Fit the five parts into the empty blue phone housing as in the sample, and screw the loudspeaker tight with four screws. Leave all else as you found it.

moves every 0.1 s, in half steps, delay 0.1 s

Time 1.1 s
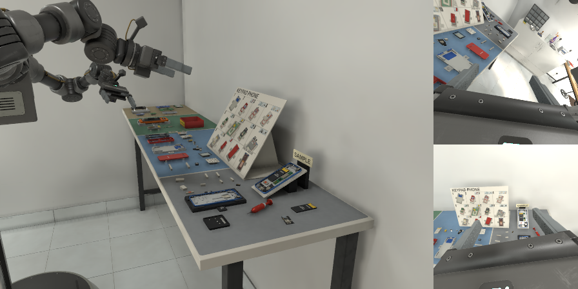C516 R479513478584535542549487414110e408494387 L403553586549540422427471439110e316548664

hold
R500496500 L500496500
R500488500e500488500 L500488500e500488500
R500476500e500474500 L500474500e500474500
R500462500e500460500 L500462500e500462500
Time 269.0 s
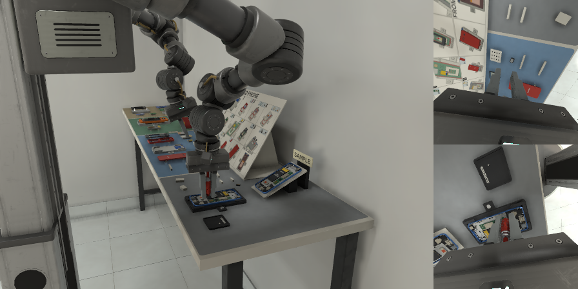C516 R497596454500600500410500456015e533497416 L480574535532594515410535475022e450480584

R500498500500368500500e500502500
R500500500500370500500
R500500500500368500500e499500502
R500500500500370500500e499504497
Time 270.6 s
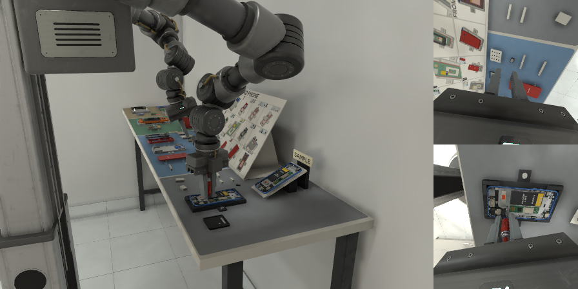C516 R496596454500600500563500577015e533496416 L480574535532594515410535474022e450480584

R501498498498368499500e500500500
R501500498498370499500
R500500500500376500500
R500500500500418500500
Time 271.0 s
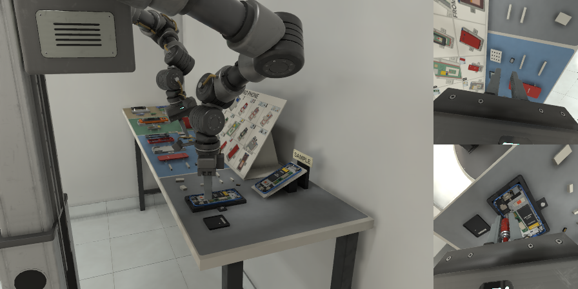C516 R497596454500600500481500598015e533494418 L480574535532594515410535474022e450480584

R500500500500464500500
R498502499
R501504498500510500500
R500504500500550500500
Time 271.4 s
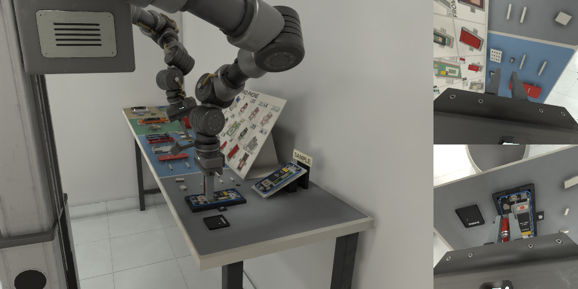C516 R496597454500600500468500595015e533493419 L480574535532594515410535475022e450480584

R500504500500596500500
R500502500502622501500
R500502500502630501500
R500502500502632501500e496532479
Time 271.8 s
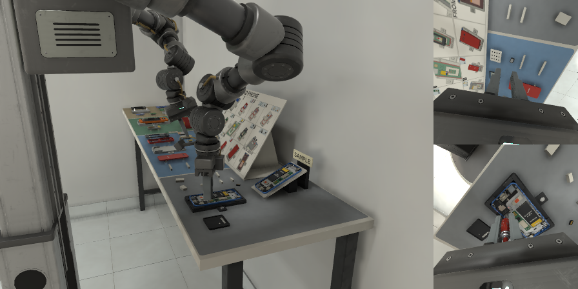C516 R497597454500600500539500592015e533499414 L480574535532594515410535475022e450480584

R498504499500632500500
R500504500500632500500
R500504500500632500500e496516491
R500504500500634500500
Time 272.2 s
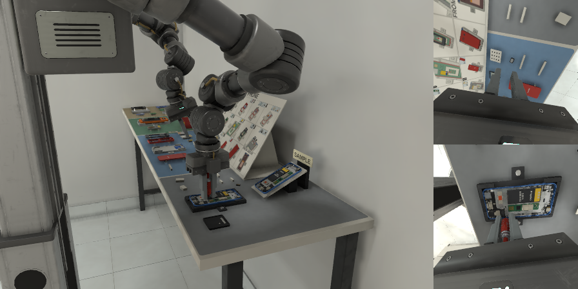C516 R497597454500600500596500528015e532504411 L480574535532594515410535475022e450480584

R500504500500634500500e500502500
R500504500500634500500e499504497
R500504500500632500500e502496501
R500504500501632498500e500500500
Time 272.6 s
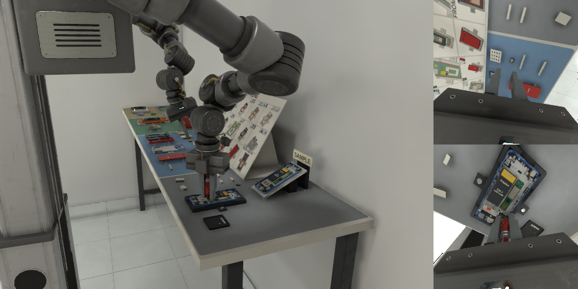C516 R497597454500600500582500442015e532505411 L480574535532594515410535475022e450480584

R501504498501632498500e500502500
R501504498500632500500e500500500
R501504498502632501500e499504497
R501504498500634500500e500498500
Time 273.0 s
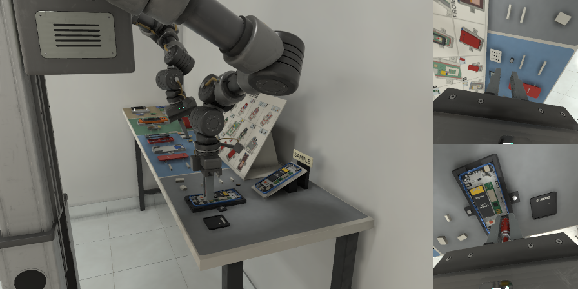C516 R497597454500600500507500400015e532504411 L480574535532594515410535475022e450480584

R501504498500634500500e498502499
R501504498500632500500e500500500
R499504497500632500500e500500500
R499504497500632500500e498504499
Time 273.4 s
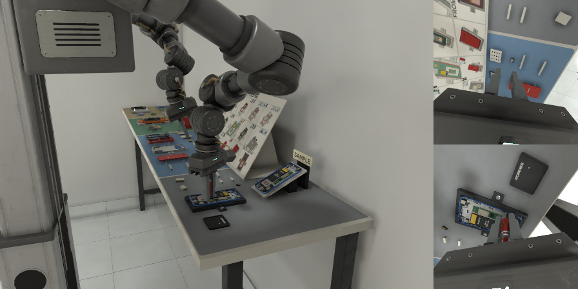C516 R497597454500600500426500432015e532504411 L480574535532594515410535475022e450480584

R500504500500632500500e500500500
R500504500500632500500e498508496
R500504500502632501500e501502498
R498504499502632501500e500508493
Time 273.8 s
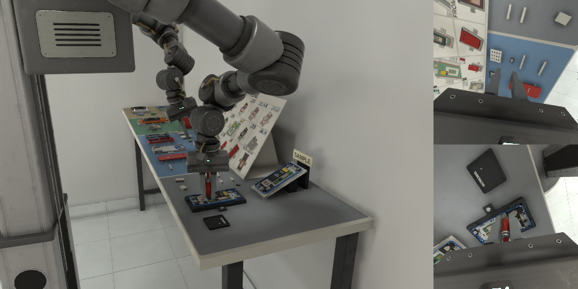C516 R497597454500600500401500514015e532505411 L480574535532594515410535475022e450480584

R500504500502626501500
R500504500500584500500
R501504498500536500500
hold
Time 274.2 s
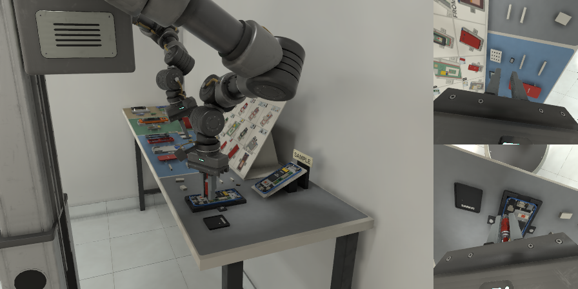C516 R497597454500600500426500567015e531507409 L480574535532594515410535475022e450480584

hold
R501500498
R501496498500492500500
R500496500500452500500
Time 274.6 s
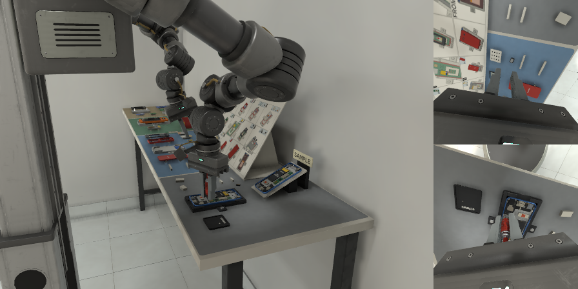C516 R497597454500600500425500566015e532507409 L480574535532594515410535474022e450480584

R500496500500404500500
R499498502500376500500e509462524
R500498500498370499500
R500498500498370499500
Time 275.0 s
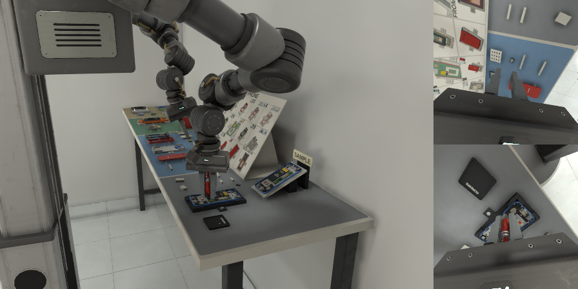C516 R497596454500600500400500498015e533501413 L480574535532594515410535475022e450480584

R498500499499370502500
R501500498500370500500e503482511
R500500500500368500500e500490507
R500498500500370500500e500496504
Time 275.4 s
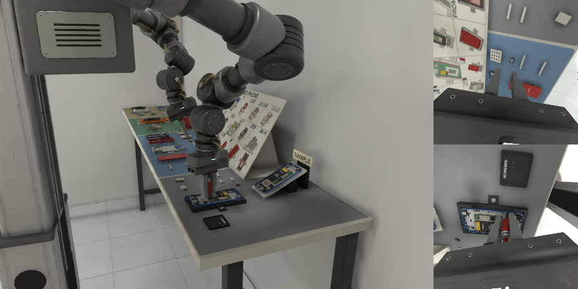C516 R497596454500600500438500422015e533497416 L480574535532594515410535475022e450480584

R500500500498368499500e499504497
R500500500500368500500e498504499
R500500500500368500500e499502497
R500500500500368500500e500500500
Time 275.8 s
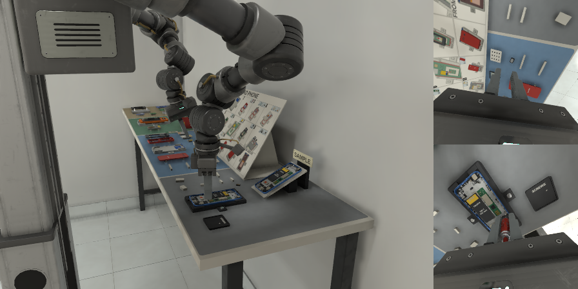C516 R497596454500600500522500403015e533497416 L480574535532594515410535475022e450480584

R500500500500368500500e499500502
R500500500500368500500e500502500
R500498500500370500500e501496503
R498500499500368500500e501500498
